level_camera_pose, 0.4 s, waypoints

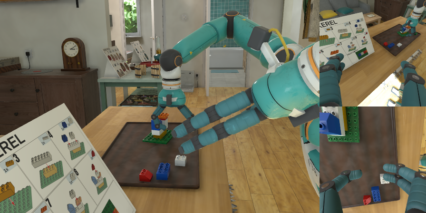R 34 339 907, 1 100 1, 96 -1 -27, 42, tips 0 -30 130, 12 29 130, -12 29 131. L 85 142 397, -55 58 60, 74 2 67, 126, tips 0 75 145, 12 -74 147, -12 -74 147. Base. Camera 423, -1 27 96, 100 3 0
R508585477501600501596499473042t500500500i500500500m500500500 L521535349445558560574502567126t500500500i500500500m500500500 B500500500

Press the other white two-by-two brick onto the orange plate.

R512594456500600501597500477043t500499500
